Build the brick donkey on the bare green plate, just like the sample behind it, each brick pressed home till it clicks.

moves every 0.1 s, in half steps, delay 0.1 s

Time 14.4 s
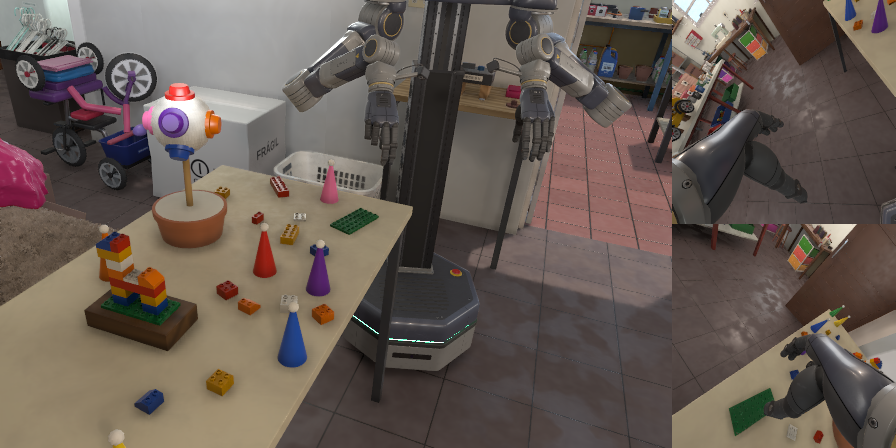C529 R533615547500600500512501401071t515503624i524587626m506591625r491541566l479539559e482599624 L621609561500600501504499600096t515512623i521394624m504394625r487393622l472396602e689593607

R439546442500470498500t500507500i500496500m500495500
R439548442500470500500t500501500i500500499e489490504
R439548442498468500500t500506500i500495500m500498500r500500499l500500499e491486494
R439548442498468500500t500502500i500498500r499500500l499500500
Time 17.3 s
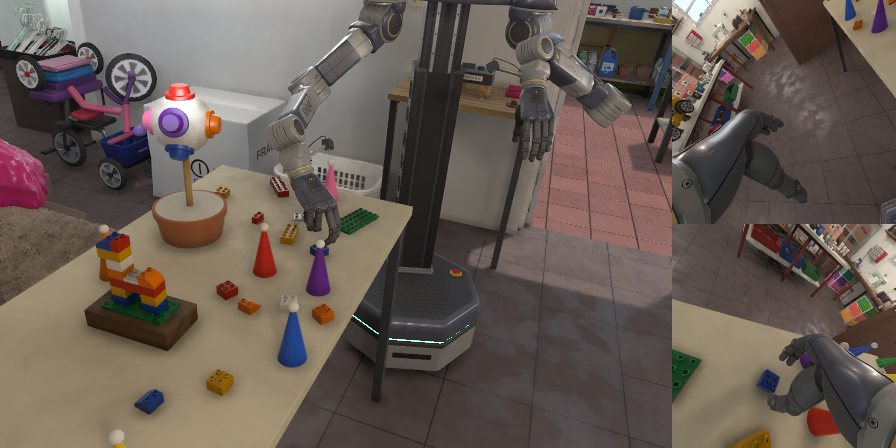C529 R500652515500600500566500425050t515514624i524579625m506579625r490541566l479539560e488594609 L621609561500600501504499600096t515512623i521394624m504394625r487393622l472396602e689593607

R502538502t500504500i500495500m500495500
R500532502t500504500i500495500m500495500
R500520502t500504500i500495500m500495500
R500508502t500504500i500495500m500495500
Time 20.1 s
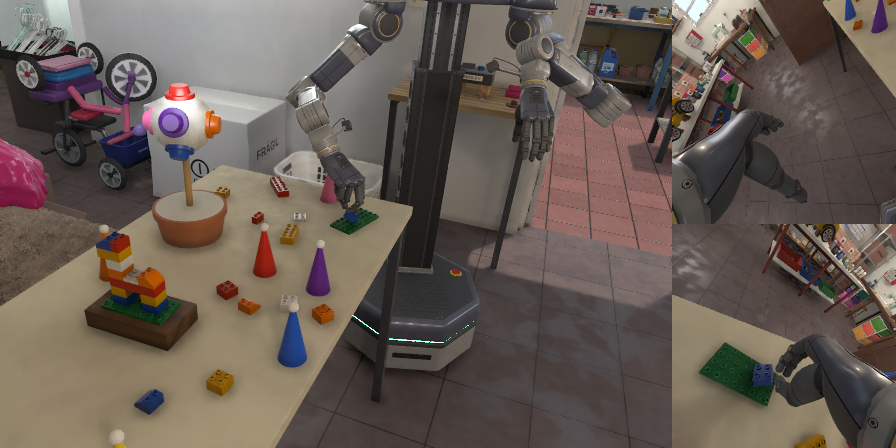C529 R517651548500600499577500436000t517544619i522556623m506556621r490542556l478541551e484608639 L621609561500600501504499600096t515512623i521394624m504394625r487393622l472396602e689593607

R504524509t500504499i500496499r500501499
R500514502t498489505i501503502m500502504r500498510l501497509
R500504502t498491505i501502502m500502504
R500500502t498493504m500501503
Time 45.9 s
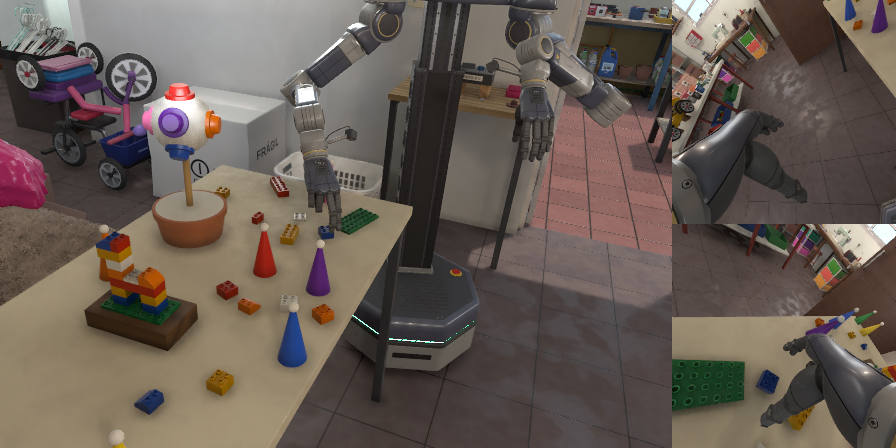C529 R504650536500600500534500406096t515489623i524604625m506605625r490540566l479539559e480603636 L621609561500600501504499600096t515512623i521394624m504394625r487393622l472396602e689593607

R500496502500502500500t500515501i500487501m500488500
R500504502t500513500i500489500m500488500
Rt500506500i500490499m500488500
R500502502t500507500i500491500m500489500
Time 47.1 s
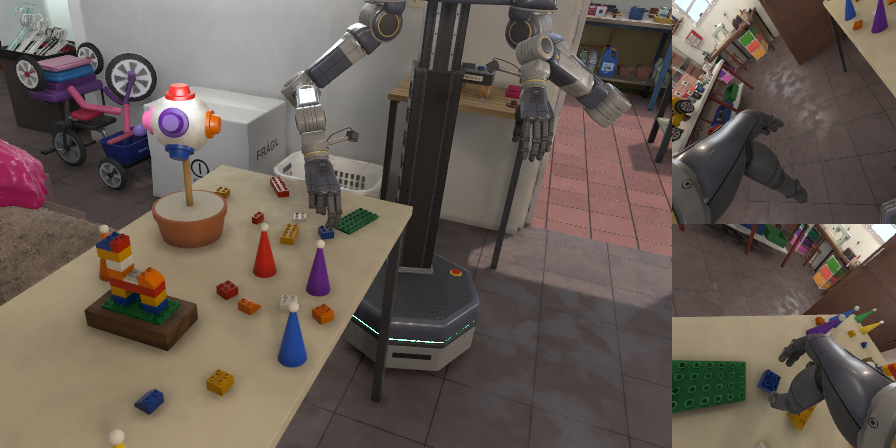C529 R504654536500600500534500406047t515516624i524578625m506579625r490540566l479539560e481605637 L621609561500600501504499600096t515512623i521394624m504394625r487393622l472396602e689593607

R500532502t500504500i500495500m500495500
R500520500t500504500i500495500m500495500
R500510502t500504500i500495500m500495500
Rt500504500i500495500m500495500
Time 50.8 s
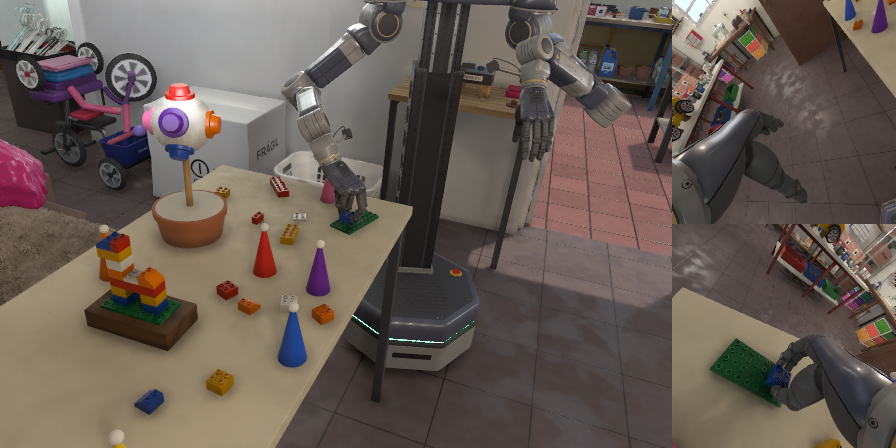C529 R517656549500600500578500437026t515525624i524566625m506567625r490543556l478541551e480604639 L621609561500600501504499600096t515512623i521394624m504394625r487393622l472396602e689593607

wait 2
R501506504498502500500
R503510506498504500500
R503508504
R500504502
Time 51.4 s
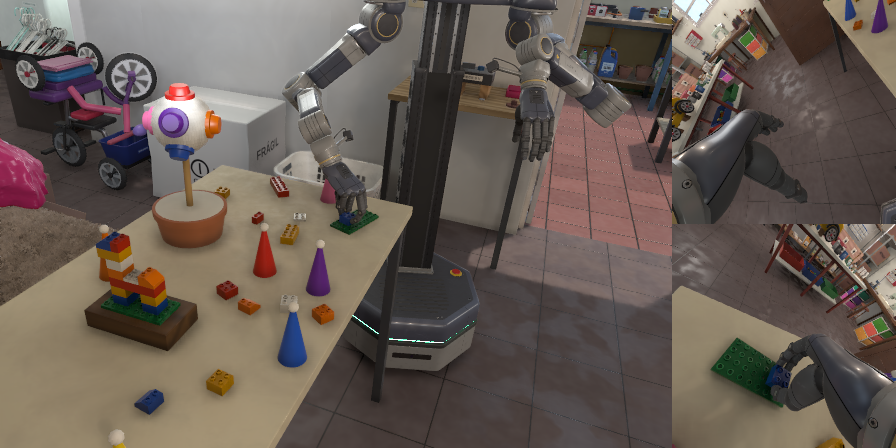C529 R517657550500600499577499436026t515525624i524566625m506567625r490543556l478541551e481605640 L621609561500600501504499600096t515512623i521394624m504394625r487393622l472396602e689593607

R500502502t503521494m500490496
R503500504
R501500504
R497502505
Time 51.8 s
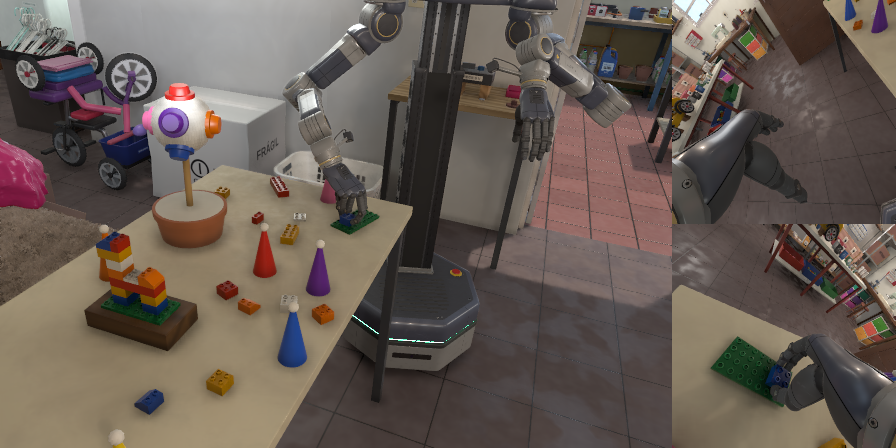C529 R517658550500600499577499436026t516525624i524566625m507566625r490543556l478541551e481606640 L621609561500600501504499600096t515512623i521394624m504394625r487393622l472396602e689593607

R498506502
R502510500
R502514500
R500516500
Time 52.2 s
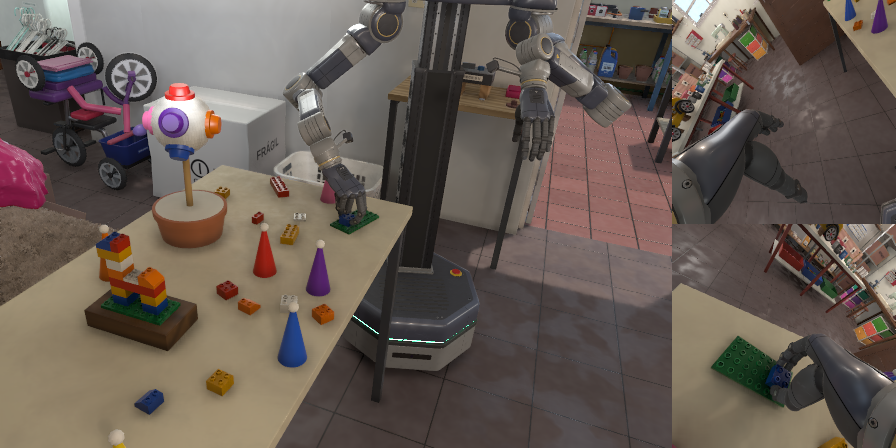C529 R517659550500600499577499436026t516525624i524566625m507566625r490543556l478541551e481606640 L621609561500600500504499600096t515512623i521394624m504394625r487393622l472396602e689593607

R500514502
R500512502
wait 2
R500506502t501511498i499495499m500495499
R500502502t500501500i500500501m500499500
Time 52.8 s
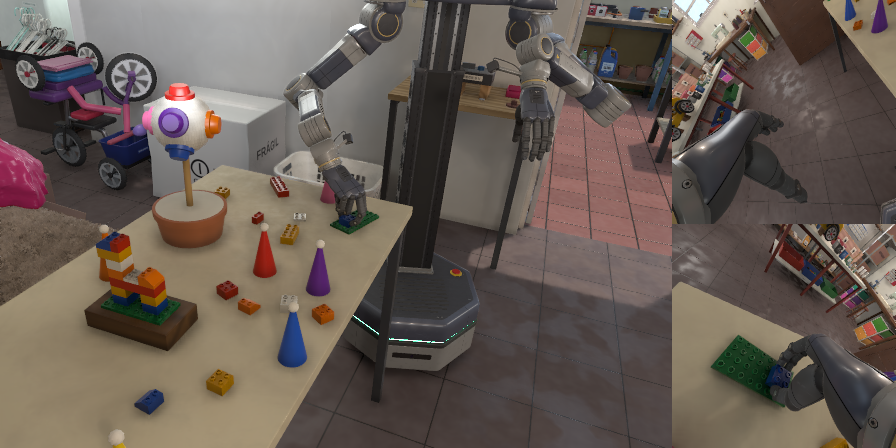C529 R517659550500600499577499436026t516525624i524566625m507566625r490543556l478541551e481606640 L621609561500600501504499600096t515512623i521394624m504394625r487393622l472396602e689593607

R500500502t500498500i500502500m500501500
R500500502t500498500i500503500m500503500
R500498502t500497500i500504500m500504500
R500496502t500493500i500508500m500509500r500499502l500499501
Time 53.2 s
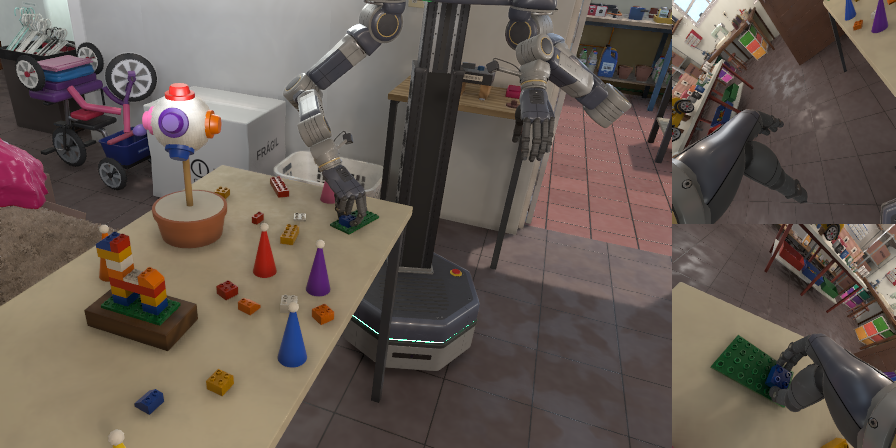C529 R517659550500600499577500436032t516522624i524569625m507569625r490543556l478541551e481606640 L621609561500600501504499600096t515512623i521394624m504394625r487393622l472396602e689593607

R500486502t499488500i500513500m500513500r500496504l501498505
R500472502t499491500r500499505l500499504
R496452503500504500500r500499503l500499503
R489436504500508500500r500501504l500499504e478476502
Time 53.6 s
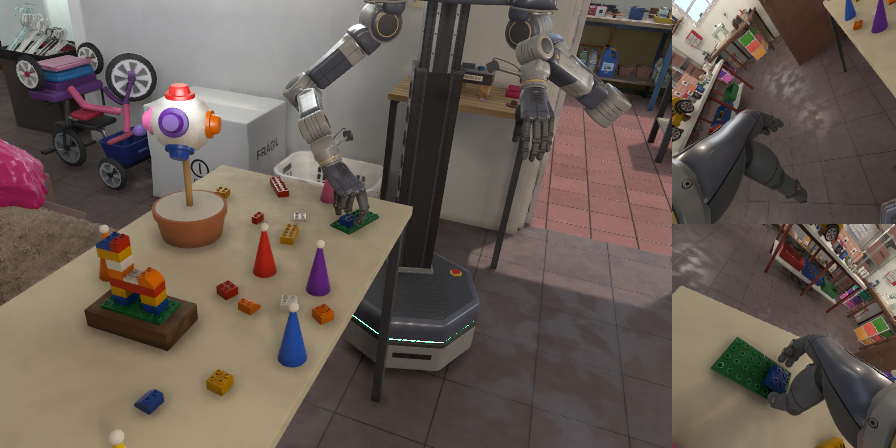C529 R517653550500600499576499435055t515512624i524581625m507581625r490541560l478540555e480605640 L621609561500600501504499600096t515512623i521394624m504394625r487393622l472396602e689593607

R469428510500516500500l501499504e474472515
R444432516500524500500m499501500r500501503l501500504e476476527
R424448520500526500500r500500502
R410468522500528500500
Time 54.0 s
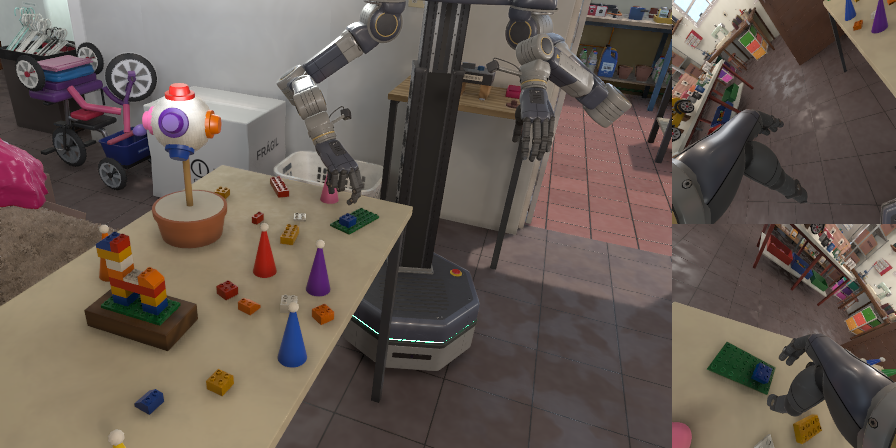C529 R508640552499600499567499425056t515511624i524582625m506582625r490542564l479539559e475600646 L621609561500600501504499600096t515512623i521394624m504394625r487393622l472396602e689593607

R404486521500528500500r500499501
R405496523500528500500r500499501e495494538
R405502523500528500500e496492535
R403502524500528500500e499494529
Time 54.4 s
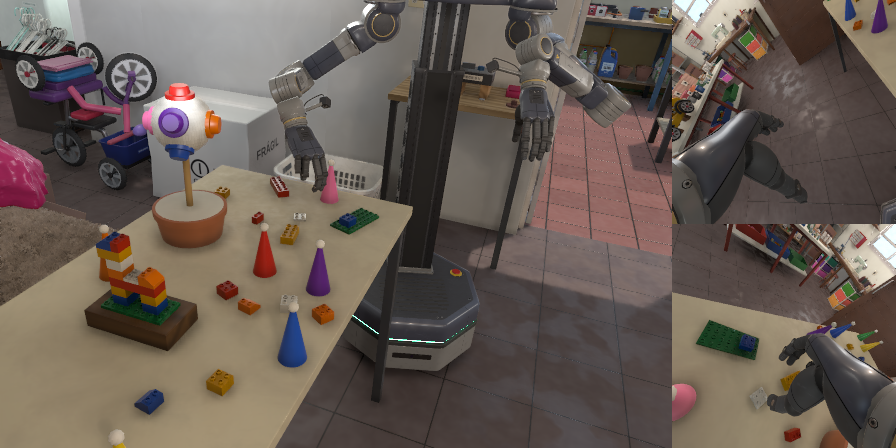C529 R484638557500600499546499411056t515511624i524582625m506583625r490540565l479539560e474599656 L621609561500600501504499600096t515512623i521394624m504394625r487393622l472396602e689593607

R403504524500528500500r500500501e498496523
R403504524500526500500e497494519
R403502524500526502500e497492515
R405504523500528502500e496490511
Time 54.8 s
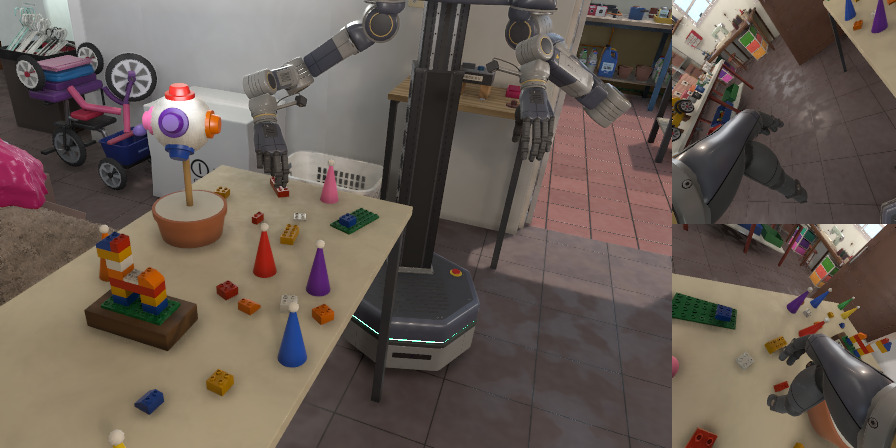C529 R465638562500600499530499404056t515511624i524582625m506583625r490540566l479539560e474597660 L621609561500600501504499600096t515512623i521394624m504394625r487393622l472396602e689593607

R405504523500528500500e493490505
R405502523500528500500e492488501
R405502523500528502500e491488497
R405504523500528502500e489486494
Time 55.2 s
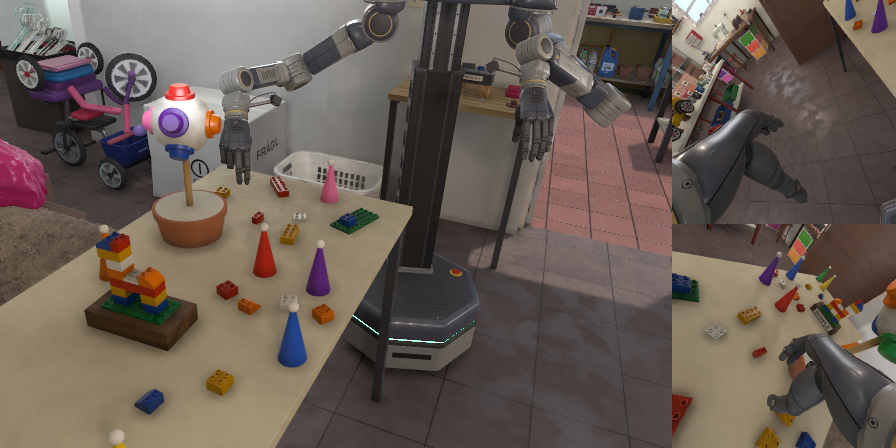C529 R443639567500600499508499400056t515511624i524582625m506583625r490540566l479539560e472595661 L621609561500600501504499600096t515512623i521394624m504394625r487393622l472396602e689593607

R405504523500528500500e488484488
R407506523500528500500e487482482
R410510522500526502500
R420516520500524502500
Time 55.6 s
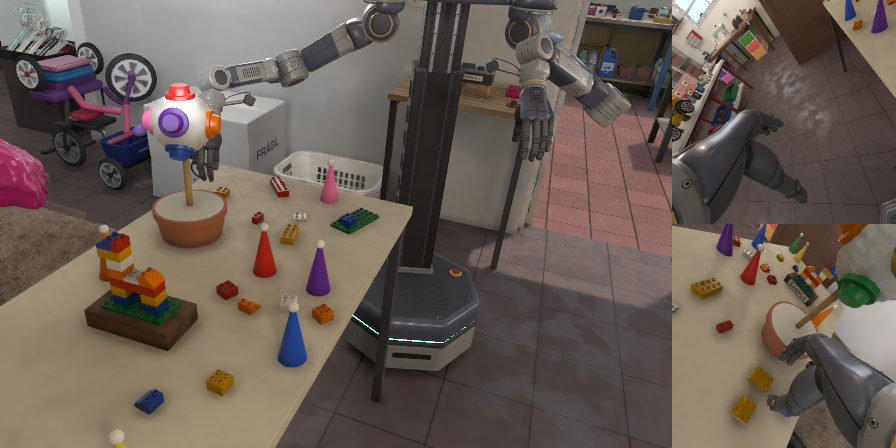C529 R422641572500600500487500401056t515511624i524582625m506583625r490540566l479539560e470591658 L621609561500600501504499600096t515512623i521394624m504394625r487393622l472396602e689593607

R436522516500520502500
R455526512500514502500
R477526506500508500500
R492522503
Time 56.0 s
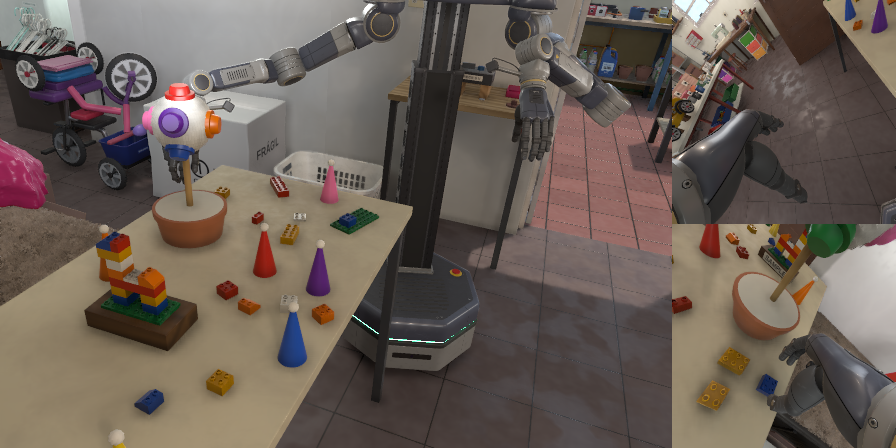C529 R409647575500600500474500404056t515511624i524582625m506583625r490540566l479539560e469590653 L621609561500600501504499600096t515512623i521394624m504394625r487393622l472396602e689593607

R500516502
R502508502
R502502502
R502500502
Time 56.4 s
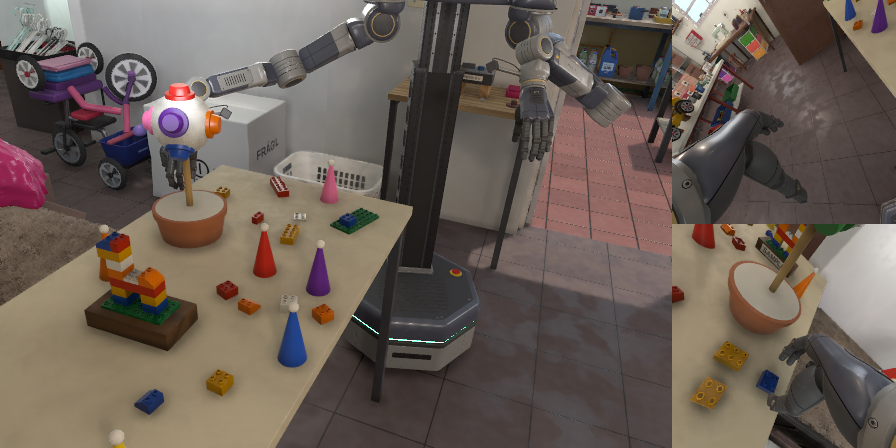C529 R408650575501600500473500404056t515511624i524582625m506583625r490540566l479539560e469591652 L621609561500600501504499600096t515512623i521394624m504394625r487393622l472396602e689593607

hold
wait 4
R502496502
hold
R502496502
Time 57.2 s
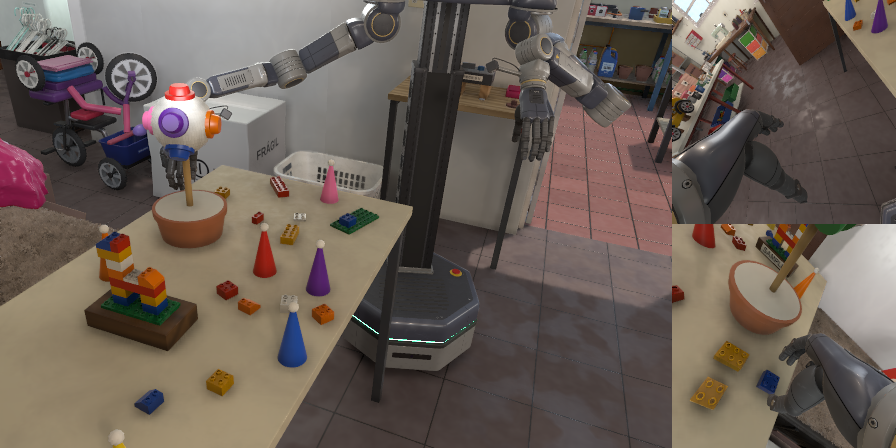C529 R408650575500600500473500404056t515511624i524582625m506583625r490540566l479539560e469591652 L621609561500600501504499600096t515512623i521394624m504394625r487393622l472396602e689593607

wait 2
R502518502t500504500i500496500m500496500
R502538502t500505500i500495500m500495500
R502540502t500505500i500495500
R500532502t500504500i500495500m500495500
